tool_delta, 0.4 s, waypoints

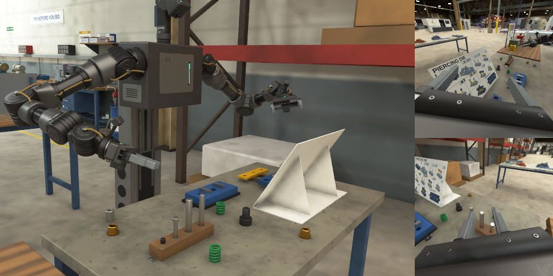R -140 282 953, 95 27 -16, -9 -24 -96, 36. L 360 181 1571, -12 16 -98, -96 22 15, 110. Camera 506, 1 21 98, 100 -4 0

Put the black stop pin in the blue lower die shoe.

R435513531467467525500 L500500500500500500500
